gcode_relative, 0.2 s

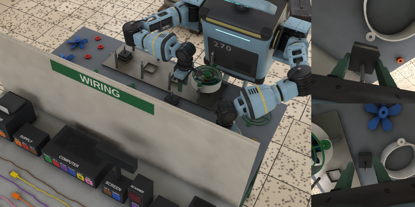R 377 -124 154, -1 -1 -100, 100 1 -1, 43. L 584 164 106, 11 2 -99, -50 87 -3, 56. Base. Camera 1595 431 1445, -59 -34 -73, -51 86 1

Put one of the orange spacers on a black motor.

T1 G91 G1 X-4.7 Y45.9 Z-10.7 A-0.2 B0.0 C0.0 S42.5
T2 G91 G1 X0.0 Y0.0 Z0.0 A0.0 B0.0 C0.0 S44.0
